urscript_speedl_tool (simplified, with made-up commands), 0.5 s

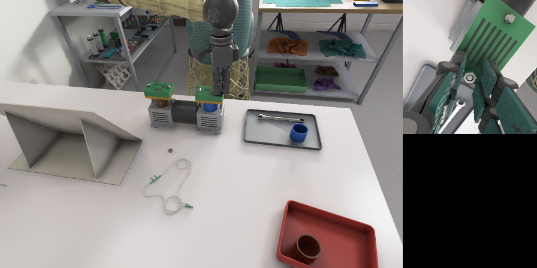R 41 426 641, 0 100 0, -6 0 100, 20. Base. Camera 603, -4 71 71, 100 5 0

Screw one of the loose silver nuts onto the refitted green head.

speedl(in_tool([-0.001, 0.001, 0.000, 0.01, 0.00, -1.98]), a=5)
rq_move(209)
set_base([0.000, 0.000, 0.000])
